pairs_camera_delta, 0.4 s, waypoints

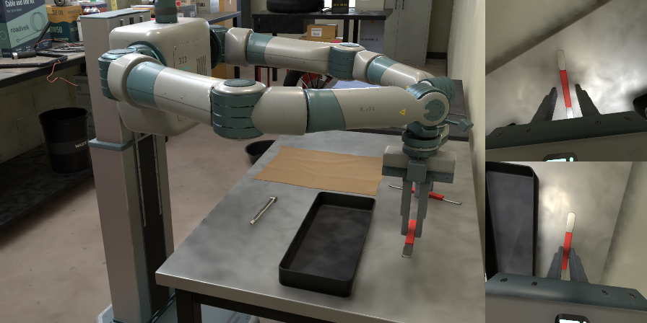R 342 136 1026, 3 93 36, 92 11 -36, 15. L 469 73 1314, 2 93 37, -64 30 -71, 46. Base. Camera 584, -2 -93 -37

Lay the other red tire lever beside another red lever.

R: position x=-86 y=-69 z=+132 rotation rx=+0.3 ry=-0.2 rz=+0.3 grip=-15 | L: position x=+0 y=+0 z=-1 | base forward=+0 left=+0 turn_left=+0.0
